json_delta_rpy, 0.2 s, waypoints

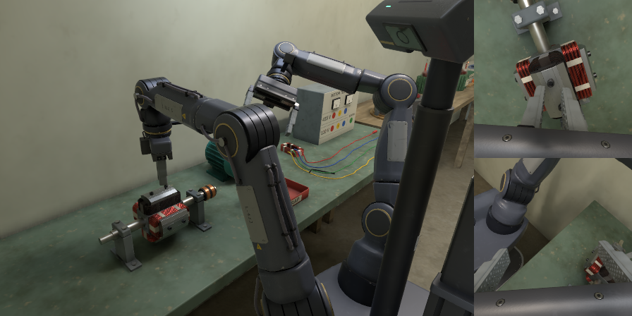R 348 -30 330, -36 71 -60, 67 65 37, 110. L 510 188 189, 0 -1 -100, -90 43 0, 20. Base. Camera -183 600 599, 65 -64 -41, -70 -71 1

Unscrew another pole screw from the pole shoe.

{"right": {"position": {"x": 0.0, "y": 0.0, "z": 0.1}}, "left": {"position": {"x": -0.1, "y": 10.6, "z": 0.0}, "rotation": {"roll": 0.1, "pitch": 0.2, "yaw": -29.5}}, "base": {"forward": 0.0, "left": -0.1, "turn_left": 0.0}}
